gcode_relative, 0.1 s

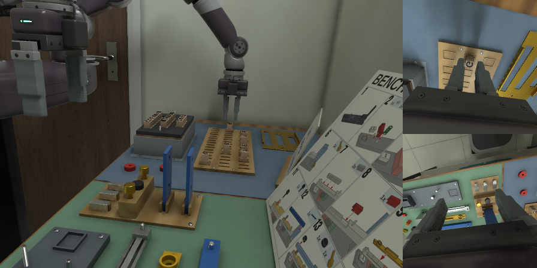R 280 -225 199, 0 0 -100, -1 100 0, 94. L 522 335 62, 0 -1 -100, 100 1 0, 24. Base. Camera 551 -617 292, -12 95 -30, 99 15 5

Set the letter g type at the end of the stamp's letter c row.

T2 G91 G1 X0.5 Y-0.5 Z-3.4 A0.2 B0.1 C0.0 S23.9
